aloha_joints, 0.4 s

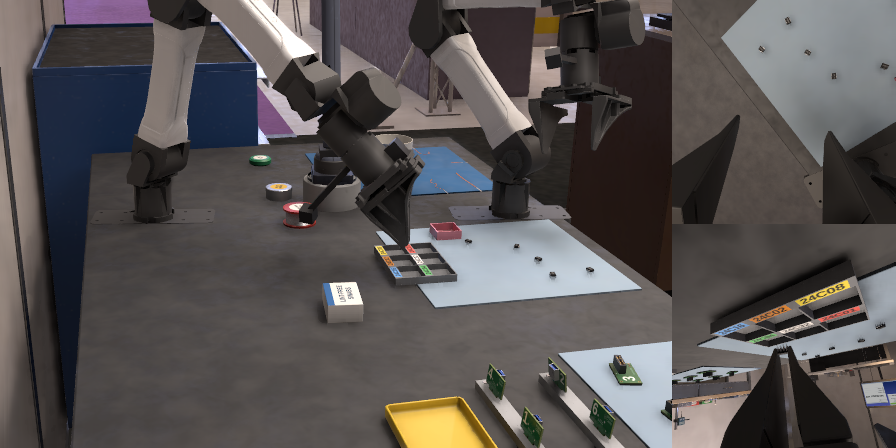R joints 54 14 114 8 77 -15, 303 80 45, 21 67 -71, -96 28 -3, 9. L joints -46 -44 128 81 75 93, 216 338 159, 35 0 -93, -63 -74 -24, 75. Camera 1500 -99 502, -94 7 -34, 7 100 1
[-0.810, -0.760, 2.228, 1.419, 1.309, 1.624, 1.00, 0.941, 0.253, 1.998, 0.133, 1.343, -0.270, 0.12]

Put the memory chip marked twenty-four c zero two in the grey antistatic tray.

[-0.810, -0.760, 2.228, 1.419, 1.309, 1.624, 1.00, 0.940, 0.254, 2.004, 0.126, 1.341, -0.272, 0.10]
